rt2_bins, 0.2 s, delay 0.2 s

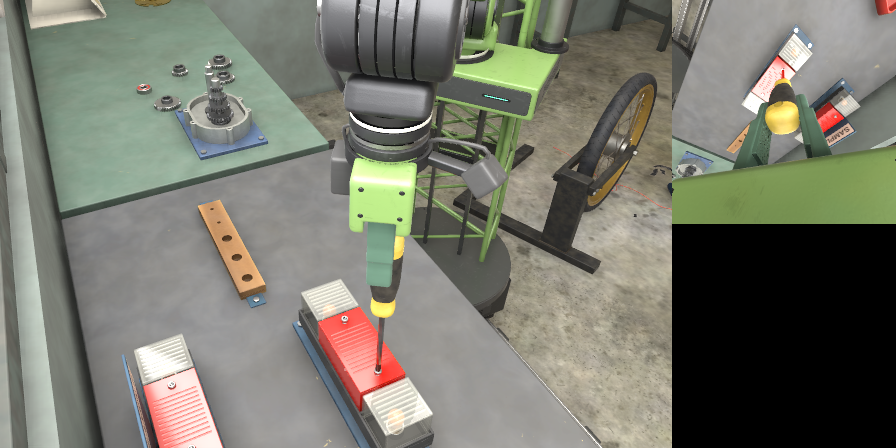R 1034 231 1180, 0 0 -100, 95 33 0, 30. Base. Camera 1406 380 1566, -68 -36 -64, -47 88 0

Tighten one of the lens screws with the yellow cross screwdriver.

0 127 128 128 128 128 65 203 128 128 128
